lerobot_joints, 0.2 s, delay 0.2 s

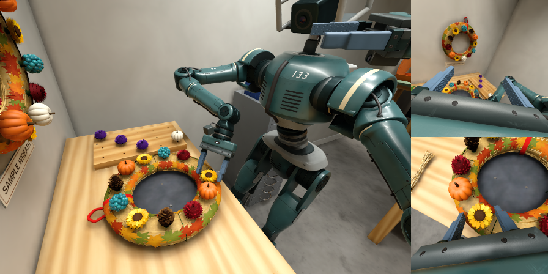R joints 83 20 -101 120 -138 70 76, 406 45 54, 49 33 -81, 56 -83 0, 66. L joints 53 50 26 140 -82 86 33, 309 218 471, 71 -70 -7, -70 -71 11, 110. Torso joints 414. Base. Camera 649 443 473, -42 -75 -51, -89 46 5
{"right_j1.pos": 82.7, "right_j2.pos": 20.3, "right_j3.pos": -101.2, "right_j4.pos": 120.2, "right_j5.pos": -138.4, "right_j6.pos": 69.8, "right_j7.pos": 76.2, "right_grip.pos": 60, "left_j1.pos": 53.1, "left_j2.pos": 49.9, "left_j3.pos": 25.5, "left_j4.pos": 139.8, "left_j5.pos": -81.7, "left_j6.pos": 85.9, "left_j7.pos": 32.7, "left_grip.pos": 100, "t1.pos": 414.0, "forward.pos": 0.0, "left.pos": 0.0, "turn_left.pos": 0.0}

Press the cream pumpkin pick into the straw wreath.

{"right_j1.pos": 84.5, "right_j2.pos": 21.2, "right_j3.pos": -99.4, "right_j4.pos": 121.6, "right_j5.pos": -135.4, "right_j6.pos": 71.1, "right_j7.pos": 75.4, "right_grip.pos": 60, "left_j1.pos": 53.1, "left_j2.pos": 49.9, "left_j3.pos": 25.5, "left_j4.pos": 139.8, "left_j5.pos": -81.7, "left_j6.pos": 85.9, "left_j7.pos": 32.7, "left_grip.pos": 100, "t1.pos": 413.8, "forward.pos": 0.1, "left.pos": 0.0, "turn_left.pos": 0.0}
